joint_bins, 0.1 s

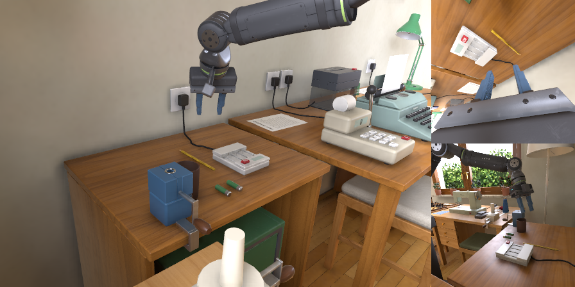R joints -16 59 45 -22 60 -124, 796 155 928, 36 -23 -91, 53 85 -1, 44. Camera 163 694 1169, 69 -62 -38, -65 -76 4

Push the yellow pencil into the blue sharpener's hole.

131 136 124 131 116 109 102
